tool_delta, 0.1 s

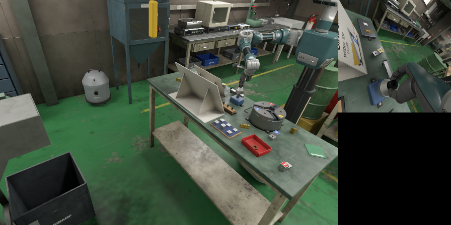R 563 645 1305, 1 100 1, 28 -1 96, 20, tips 15 29 124, 24 63 126, 6 65 125, -10 41 57, -21 41 52. Base. Camera 1618, 3 58 82, 100 -6 0

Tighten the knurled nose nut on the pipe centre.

R500500500500500560485t501513497i499491498m500494498r499501499l500500500 B500500500
